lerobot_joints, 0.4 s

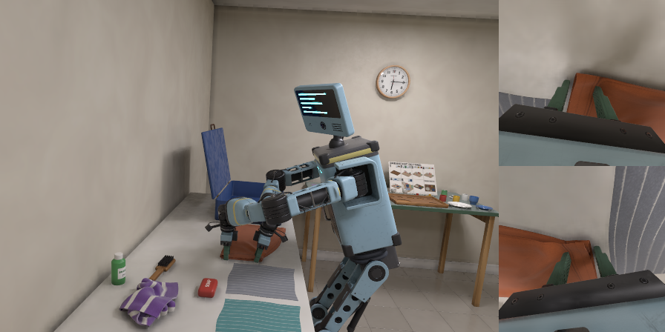R joints 95 -17 -109 74 -115 80 -83, 401 145 17, 26 -10 -96, 0 99 -11, 44. L joints 93 29 -95 79 82 -70 52, 537 147 16, -1 -11 -99, 2 -99 11, 45. Torso joints 461. Base. Camera 359 1640 662, 7 -99 -16, -99 -8 6
{"right_j1.pos": 95.0, "right_j2.pos": -17.0, "right_j3.pos": -108.5, "right_j4.pos": 73.7, "right_j5.pos": -114.6, "right_j6.pos": 80.4, "right_j7.pos": -83.1, "right_grip.pos": 40, "left_j1.pos": 92.7, "left_j2.pos": 28.6, "left_j3.pos": -94.7, "left_j4.pos": 78.8, "left_j5.pos": 82.1, "left_j6.pos": -70.2, "left_j7.pos": 52.1, "left_grip.pos": 41, "t1.pos": 461.5, "forward.pos": 0.0, "left.pos": 0.0, "turn_left.pos": 0.0}

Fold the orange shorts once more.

{"right_j1.pos": 94.9, "right_j2.pos": -17.4, "right_j3.pos": -109.1, "right_j4.pos": 73.1, "right_j5.pos": -114.4, "right_j6.pos": 80.8, "right_j7.pos": -83.8, "right_grip.pos": 26, "left_j1.pos": 92.3, "left_j2.pos": 29.0, "left_j3.pos": -94.3, "left_j4.pos": 78.9, "left_j5.pos": 82.1, "left_j6.pos": -69.3, "left_j7.pos": 51.8, "left_grip.pos": 26, "t1.pos": 460.7, "forward.pos": -0.1, "left.pos": 0.0, "turn_left.pos": 0.0}
